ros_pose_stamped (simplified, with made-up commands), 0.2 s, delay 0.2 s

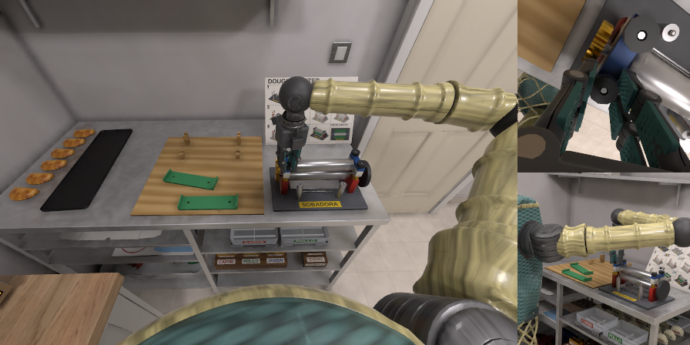R 573 -279 1027, 1 0 -100, -5 -100 0, 25. Base. Head -19 45. Camera 127 -27 1493, 66 -23 -71, -32 -95 0
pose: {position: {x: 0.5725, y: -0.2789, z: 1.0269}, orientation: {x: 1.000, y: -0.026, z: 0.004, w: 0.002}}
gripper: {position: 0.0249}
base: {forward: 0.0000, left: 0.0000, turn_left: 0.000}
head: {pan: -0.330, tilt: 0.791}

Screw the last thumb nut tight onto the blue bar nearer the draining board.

pose: {position: {x: 0.5722, y: -0.2782, z: 1.0265}, orientation: {x: 0.927, y: -0.374, z: 0.004, w: 0.000}}
gripper: {position: 0.0192}
